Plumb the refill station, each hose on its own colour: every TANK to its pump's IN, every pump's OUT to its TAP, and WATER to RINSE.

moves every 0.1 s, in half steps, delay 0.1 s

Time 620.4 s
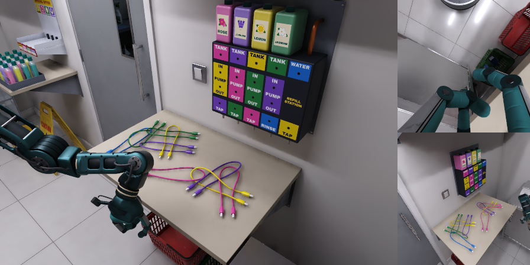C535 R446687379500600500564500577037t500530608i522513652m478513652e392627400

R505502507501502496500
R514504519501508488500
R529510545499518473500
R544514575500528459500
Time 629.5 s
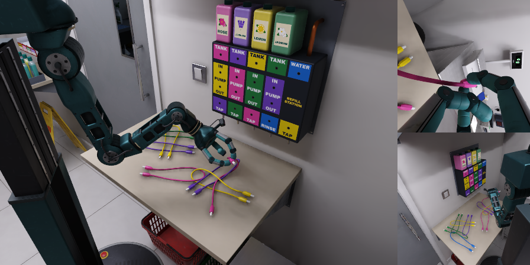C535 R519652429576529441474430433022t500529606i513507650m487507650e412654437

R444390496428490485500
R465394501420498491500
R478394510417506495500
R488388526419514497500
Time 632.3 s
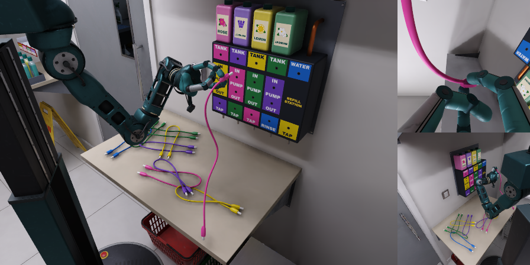C535 R518595440589484457538474589022t500529606i513507650m487507650e434647455

R551614560497466532500
R542616562499466533500
R538616563502468531500
R532616564504470531500
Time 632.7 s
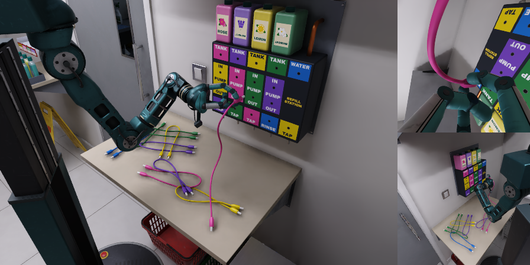C535 R529620453598505480521482596023t500530606i513507650m487507650e429649452

R527612565506474530500
R522596560507478524500
R518574553506484520500
R514546542503490513500
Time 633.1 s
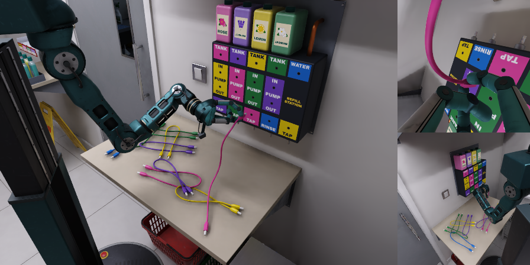C535 R534642466597523497508481598023t500530606i513507650m487507650e429649452

R512522529501494506500
R509508514
hold
R500500500
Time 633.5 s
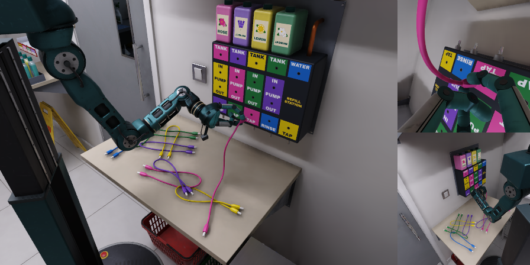C535 R536647472596527500505480598022t500529606i513507650m487507650e430648453

hold
hold
R507498508500500502500
R516498513499500504500
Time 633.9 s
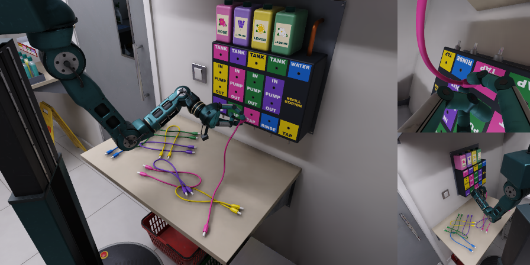C535 R536647472596527500505480598023t500530606i513507650m487507650e431648454

R521498519499500504500
R521498519499502504500
R517498516
R512498513500500502500
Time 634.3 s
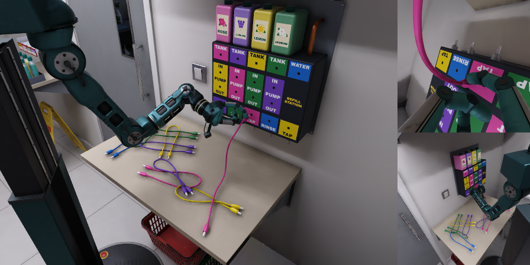C535 R540646475596530500506481598023t500529606i513507650m487507650e434646456

R508500512
R508500512
R506500509
R506500509
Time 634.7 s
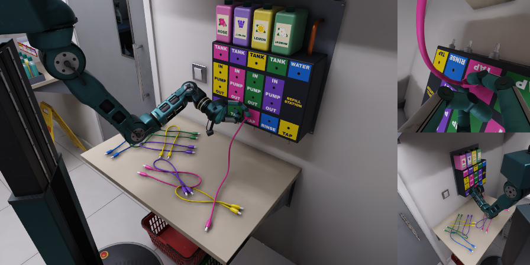C535 R542646477595530499507481598022t500530606i513507650m487507649e437644459

hold
hold
hold
R511502517500498500500
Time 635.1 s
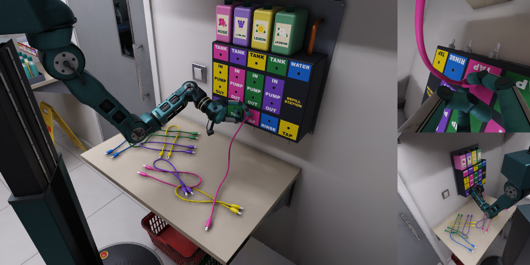C535 R542646477595530499507481598022t500530606i513507650m487507649e437644459

R517504526498496500500
R520504531498494502500
R520504531
R522504533
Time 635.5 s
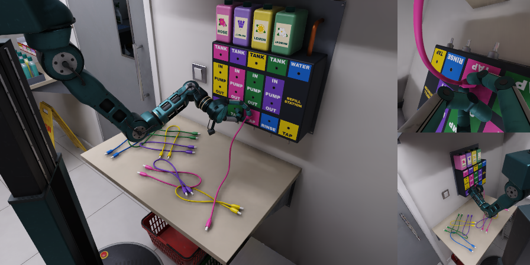C535 R543646478595531500506482598022t500529606i512507649m487507649e439643460

R523506536498496502500
R521504535495496503500
R516502530495496503500
R517502528495494505500
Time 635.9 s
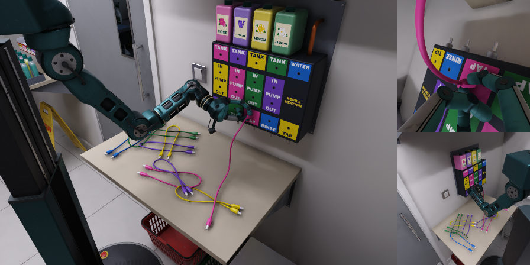C535 R544646479595532499507484599022t500530606i513507649m488507649e440642461

R517500528495494505500
R508502518502496498500
R502506509510500492500
R497504504
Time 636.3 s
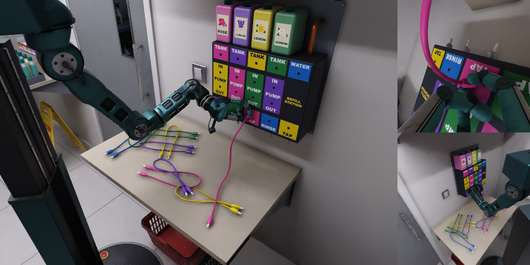C535 R544646479595531500506483598022t500529606i513507649m487507649e439643461

R495502497502500498500
hold
R496502499500500500500
R496502497
hold
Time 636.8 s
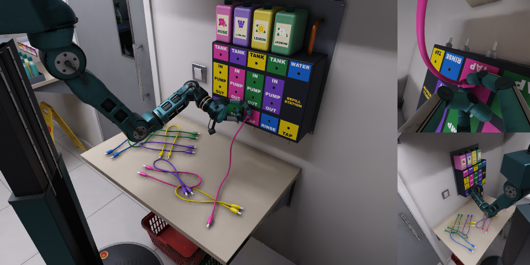C535 R544646479595530500506481598023t500530606i512507649m487508650e438644460

Ri495497495m505497495
Ri511506497m489506497
Rm489506497
Ri511506497m489506497
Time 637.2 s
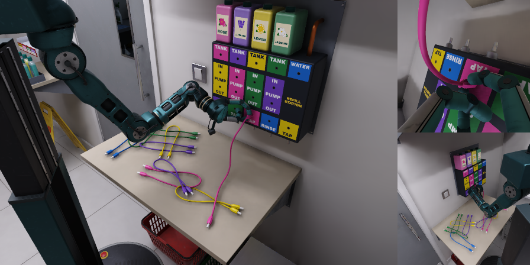C535 R543647479595530500506482598032t500529606i519511646m480511647e438644459

R498498502i508505503m493504503
Ri502501505m499501505
Ri498499505m503498505
Ri497498503m504498503
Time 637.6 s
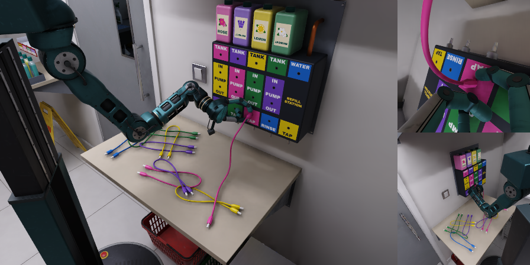C535 R543646479595530500506482598041t500530606i525514650m475514651e438644459

Ri497499502
hold
hold
hold
R485498503502502498500
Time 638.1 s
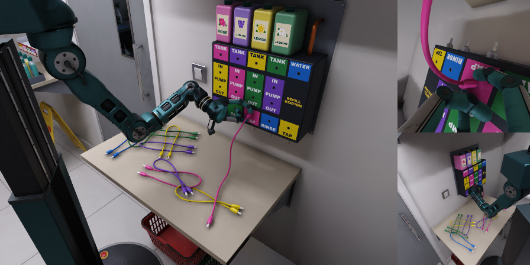C535 R543646479595530500506481598037t500530606i522513652m478513652e438644459

R467496501509506498500
R440506485524516493500
R420518465539528490500
R416532443550540486500
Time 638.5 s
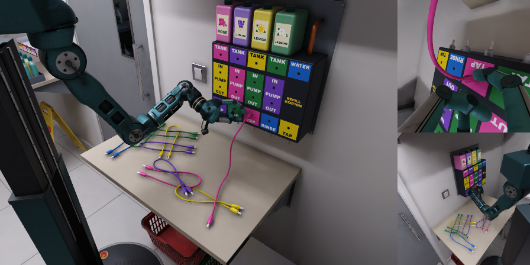C535 R532648476596527494515466593037t500530606i522513652m478513652e430647457

R425540429555548483500
R437548421555554483500
R447552419552556484500
R460554420550560488500
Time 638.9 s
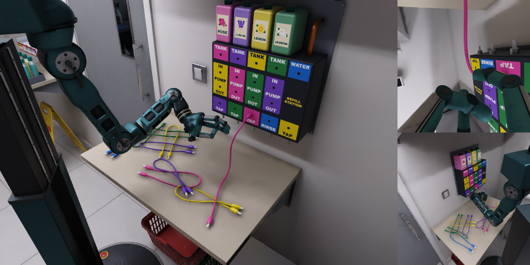C535 R518657460592522469538432563037t500529606i522513652m478513652e422651450

R469556422547562489500
R483556425545564489500
R492556429545564491500
R500554431545564491500
